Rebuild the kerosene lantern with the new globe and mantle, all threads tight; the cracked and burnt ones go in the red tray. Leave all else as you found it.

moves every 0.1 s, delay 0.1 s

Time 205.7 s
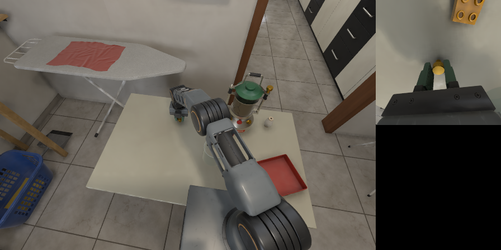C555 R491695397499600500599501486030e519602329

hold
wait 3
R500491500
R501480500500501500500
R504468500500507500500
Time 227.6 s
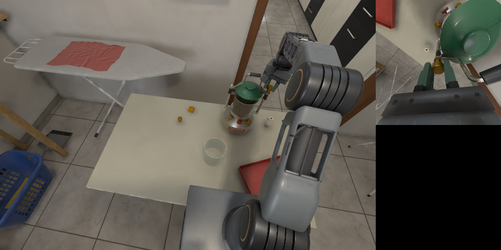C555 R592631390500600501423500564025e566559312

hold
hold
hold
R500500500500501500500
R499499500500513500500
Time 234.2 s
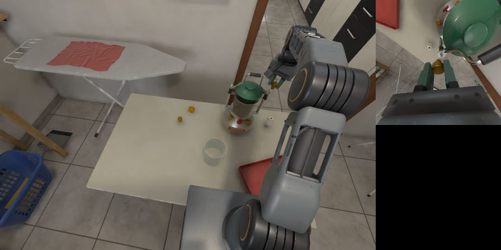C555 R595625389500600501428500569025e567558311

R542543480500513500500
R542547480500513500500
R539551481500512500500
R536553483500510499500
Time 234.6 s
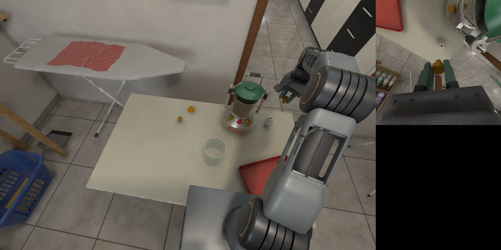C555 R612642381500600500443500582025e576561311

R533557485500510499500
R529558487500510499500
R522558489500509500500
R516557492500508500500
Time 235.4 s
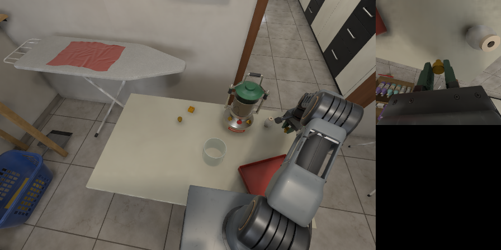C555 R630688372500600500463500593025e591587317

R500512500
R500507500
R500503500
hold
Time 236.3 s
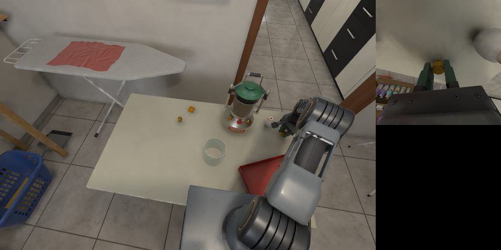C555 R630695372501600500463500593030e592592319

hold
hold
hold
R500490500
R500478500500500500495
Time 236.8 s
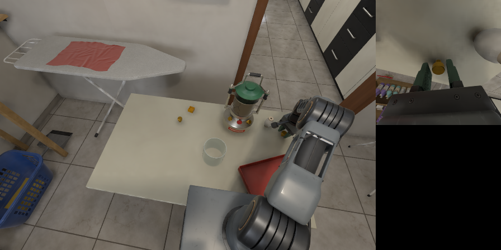C555 R630695372501600500463500593035e592592318

R500463500
R499452501
R497444502500502501500
R494442503500504501500
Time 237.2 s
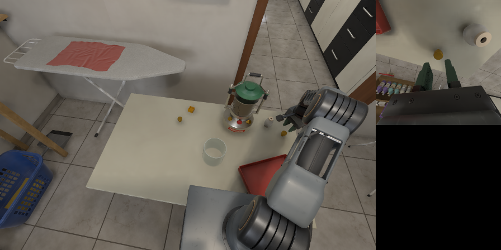C555 R630678372501600501463500593030e590582316

R490444504500506500500
R486446505500506500500
R481447508499507500500
R477448509499508500500
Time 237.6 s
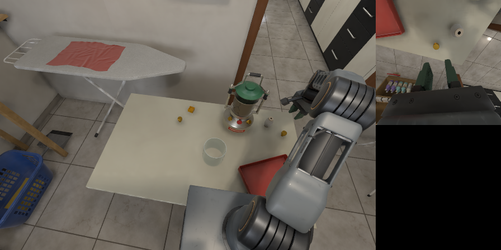C555 R625654374501600501471499596030e584568311

R472449511500509500500
R467451513500509500500
R462454515500509501500
R459457516500510501500
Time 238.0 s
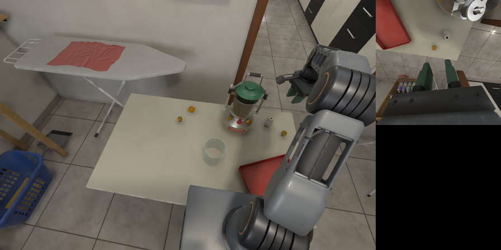C555 R613633379501600500483500599030e576559308

R456460517500511500500
R453464519500511500500
R450469520500512500500
R450475520500513501500
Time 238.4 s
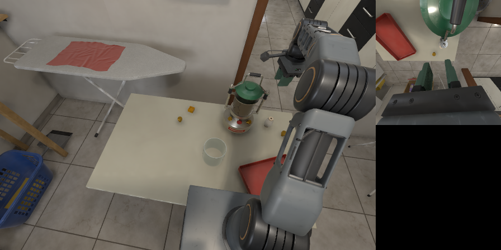C555 R594617387501600501499499600030e567554307

R454483518500513501500
R462491515500512500500
R473497510500510500500
R483501506500507500500
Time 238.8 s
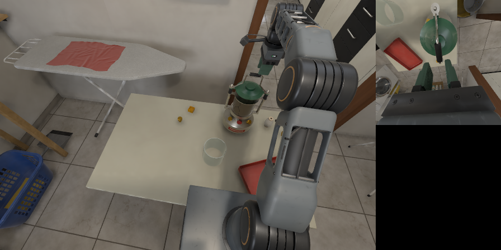C555 R575610394501600501518499598030e559555310

R492504503
R497504502500501500500
R499503501
R500501500
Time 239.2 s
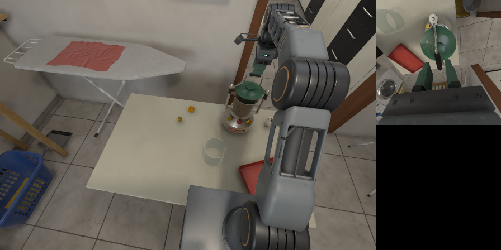C555 R572611395501600500522499597030e557556312

hold
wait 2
R500509500500500501500
R500517500
R501519499
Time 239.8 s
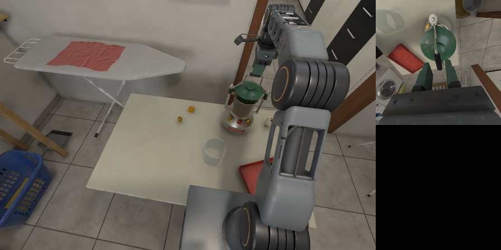C555 R572613395500600501522499597030e557556312

R501515499
R500510500
R500506500
hold
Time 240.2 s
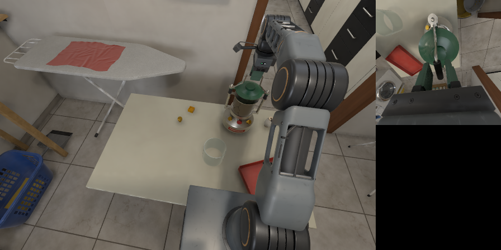C555 R572619395500600500522500597030e558557312

R500500500
R500500500500500500470
hold
hold
hold
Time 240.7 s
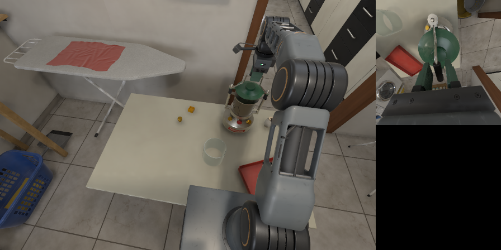C555 R572620395500600500522500597030e558557312

hold
hold
hold
hold
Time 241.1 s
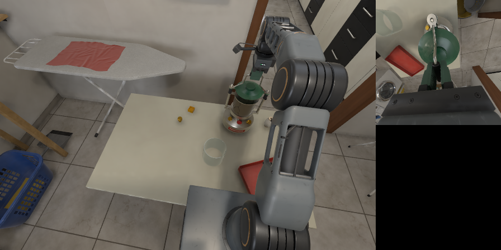C555 R572620395500600500522500597013e558557312

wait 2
R500494500
R500488500
R500482500
R500481498
R501484491500501500500
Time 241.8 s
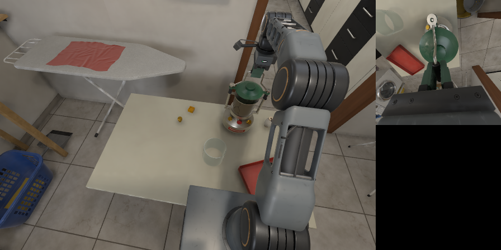C555 R572616395500600500522500597013e557556312

R502492480
R504507467500501500500
R505522458
R505536456500501500500
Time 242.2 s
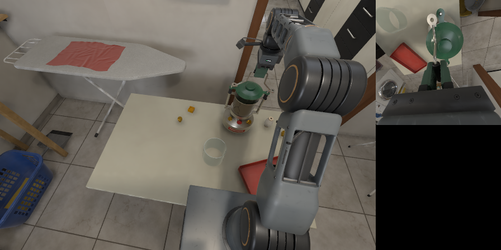C555 R573613387500600501524499597013e557550305

R505546458
R504553463
R503557467499501500500
R502560473
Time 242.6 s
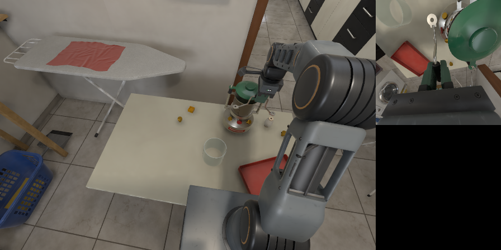C555 R575632370500600501524499597013e557544296

R502562479
R502563485
R501563489
R501558492
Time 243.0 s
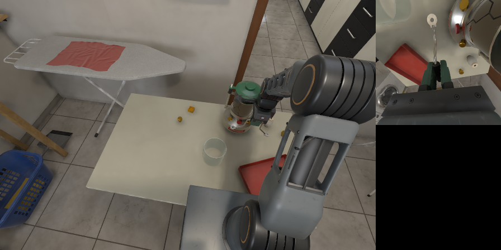C555 R576658361500600500525500597013e560549303

R500548496
R500534498
R500522500
R500512500
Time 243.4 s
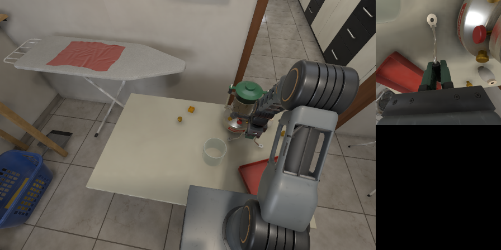C555 R576679358500600500525500597013e563559313

R500507500
hold
hold
hold
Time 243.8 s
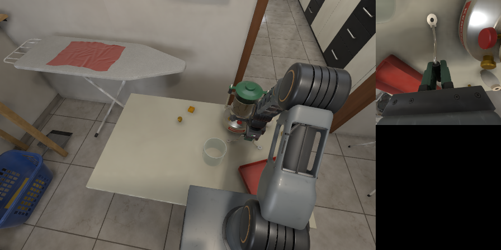C555 R576683359500600500525500597013e564561315

R500500500
R500501500
R500502500
R500502500
R500500500
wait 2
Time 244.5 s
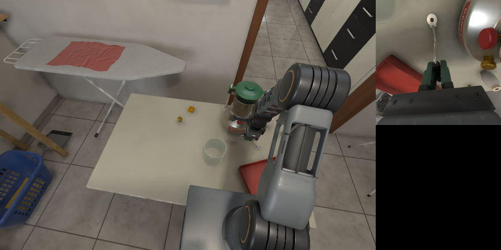C555 R576683359500600500525500597013e564562315

hold
hold
hold
R500500500500500500517
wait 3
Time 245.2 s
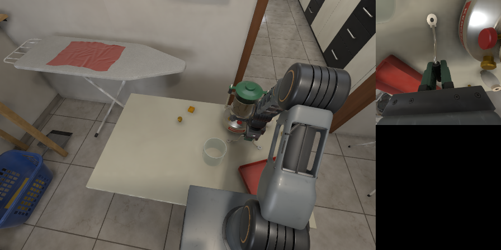C555 R576683359500600500525500597018e564561315

hold
hold
hold
hold
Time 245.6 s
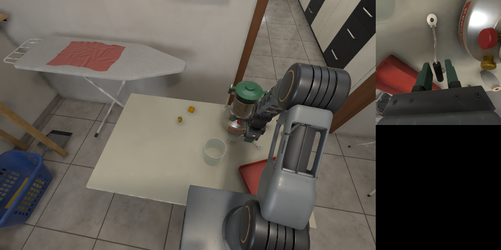C555 R576683359500600500525500597030e564561315

R500484500
R500467500500501500526
R500452500
R500444500500500500500
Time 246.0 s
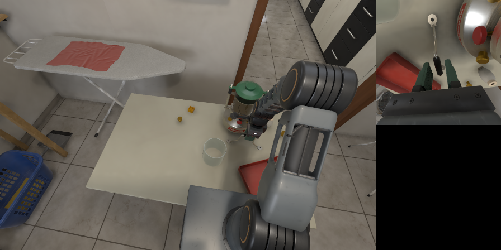C555 R576677358500600500526500597030e563557312

R500440500
R500440501
R500445507
R499453515500499500500
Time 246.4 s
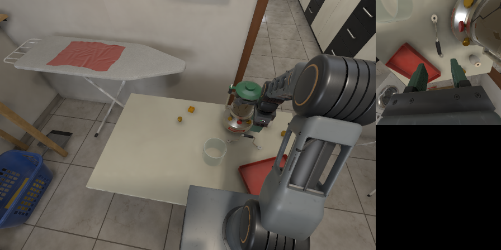C555 R576652359500600501526499597055e559545298

R497459527
R496462538500499500500
R494469548499499500500
R494476554500498500500
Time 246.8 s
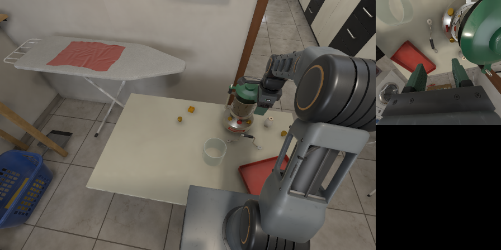C555 R575633369500600501525499597056e557544296

R494485552
R495493545500499500500
R497501532500499500500
R498506520
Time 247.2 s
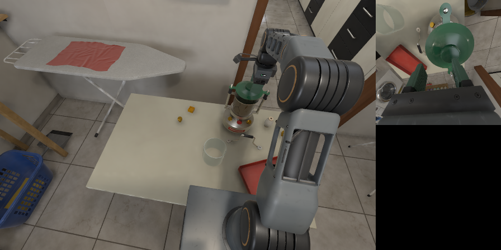C555 R573626390500600500523500597056e557554309

R499506508
R500505503
R500504501
hold
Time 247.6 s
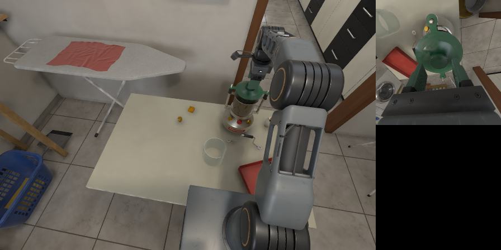C555 R572628395500600500522500598056e558558314

hold
hold
hold
R500506500
R500512500500501501500
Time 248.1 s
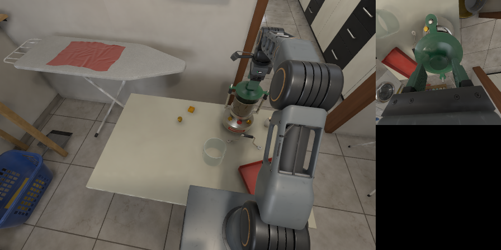C555 R572629395500600501522499598056e558558314

R500514500
R500511500
R500507500
R500505500
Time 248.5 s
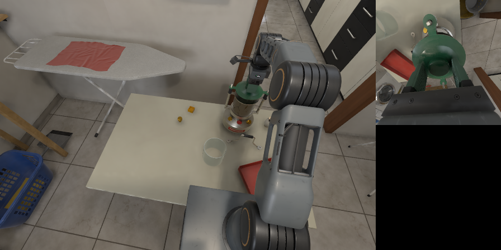C555 R572634395499600500523500597056e558560315

hold
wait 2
R500500500500500500460
R500500500500500500460
R500500500500500500460
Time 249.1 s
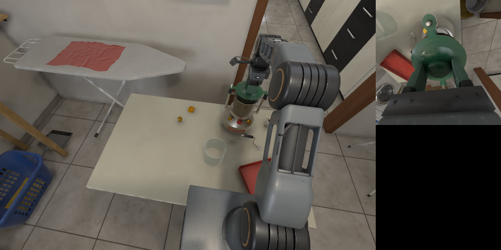C555 R572635395499600500523500597056e558560315

R500500500500500500460
R500500500500500500460
R500500500500500500490
R500500500500500500490
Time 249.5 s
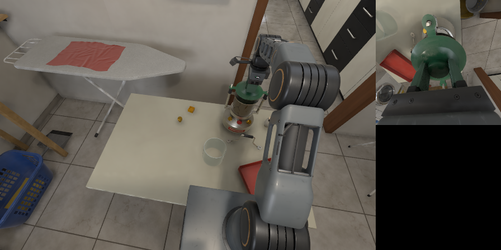C555 R572635395499600500523500597043e558560315

R500500500500500500490
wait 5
R500493500
R500486500
R500480500
R499477500
R490477498500503500500
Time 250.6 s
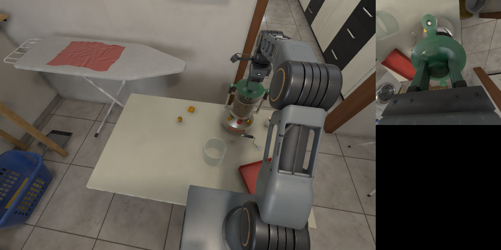C555 R572630395499600500523500597043e558559314

R477480495500506500500
R460487491500508500500
R448493489500509500500
R444503487500509500500
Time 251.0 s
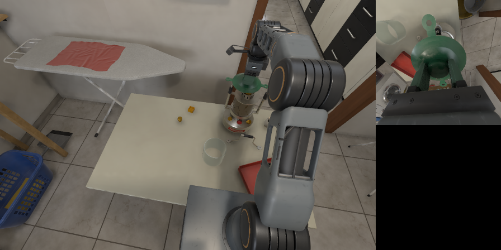C555 R563622393499600501530499595043e554554311

R446513487500508500500
R451523489499507500500
R457530491500506500500
R466537492500506500500
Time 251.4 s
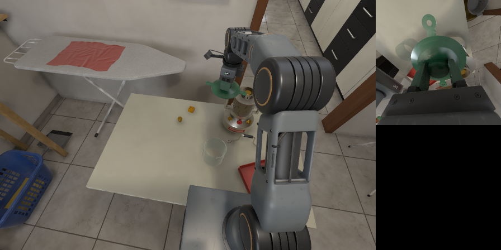C555 R540627388500600501541499591043e545551308

R474542493500505501500
R482548495500504501500
R488552497500503500500
R494557498500502500500
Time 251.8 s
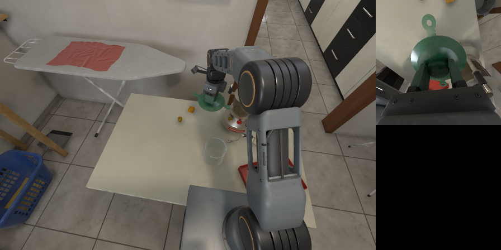C555 R528645385499600501548500588043e540555311

R498562499
R500565500
R500566500
R500560499
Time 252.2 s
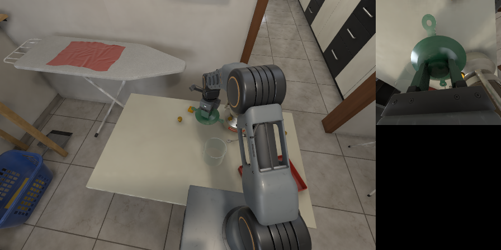C555 R527670385499600500550500587043e537567321

R500552500
R501537500
R501524500
R500512500
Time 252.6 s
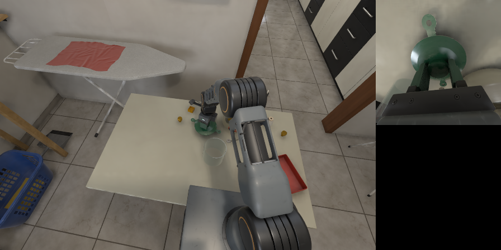C555 R527693385499600500550500587043e536581328

R500506500
R500502500
hold
hold
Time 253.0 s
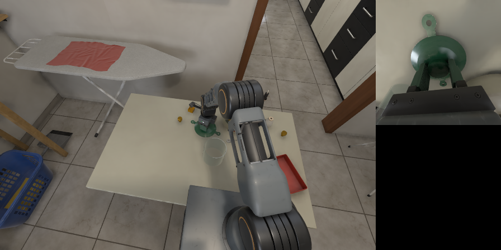C555 R527696385499600500550500587042e536584329

R500501500500500500514
hold
hold
hold
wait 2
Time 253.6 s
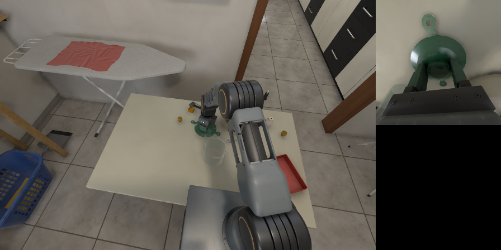C555 R527697385499600500550500587056e536584329

hold
hold
R500488500
R500474500500500500472
R501456501
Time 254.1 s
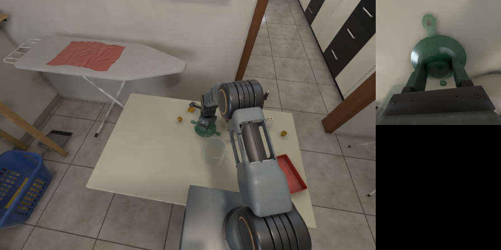C555 R527695385499600500550500587056e536583329

R501444501500501500500
R502435502500505500500
R504434502500510500500
R508434505500514500500
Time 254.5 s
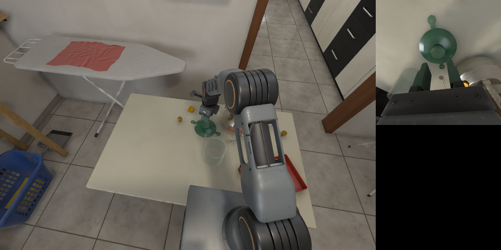C555 R527673386499600501552500585032e537568322

R512436507499517500500
R518438510499520500500
R522443513500522500500
R527451516500525499500
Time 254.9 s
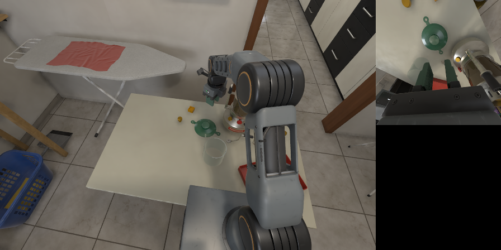C555 R532646388499600501571500571028e541557313

R531461518499528499500
R533475519499530500500
R532488518500531500500
R526501515500529500500
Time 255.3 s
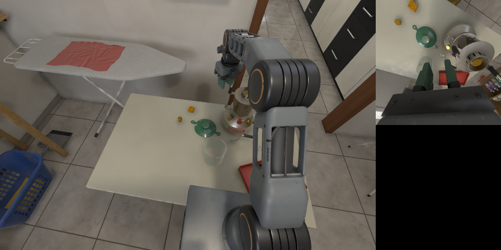C555 R544629395500600500593500538028e546557313

R518510510500525500500
R509516506500515500500
R503516502
R500513500
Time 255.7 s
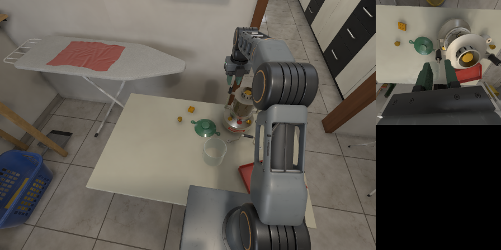C555 R553631400499600500600501504028e550561317

R500508500
hold
hold
hold
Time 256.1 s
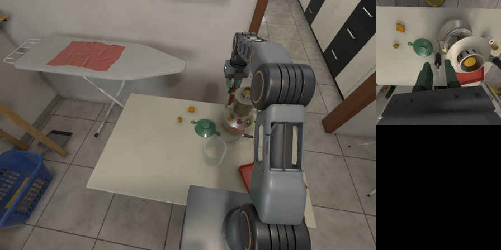C555 R553635400500600500600500503028e550562318

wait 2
R500508499
R500515499
R500517500
R500513500
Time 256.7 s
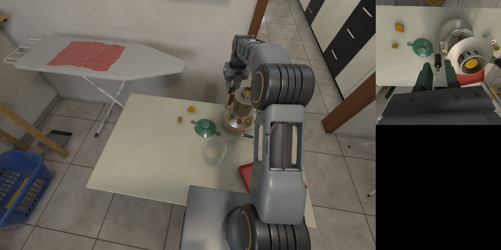C555 R553638400500600500600500503028e550563319

R500509500
R500505500
hold
hold
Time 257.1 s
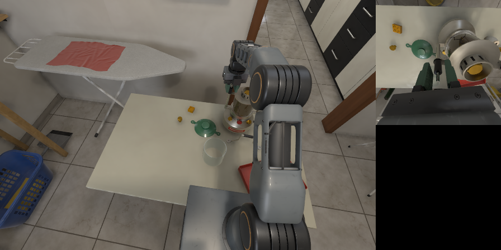C555 R553642400500600500600500503028e550564320

R500500500500500500472
hold
hold
hold
hold
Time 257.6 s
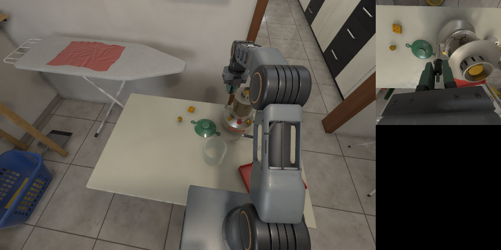C555 R553643400500600500600500503015e550564320

hold
hold
hold
R500492500
R500483500
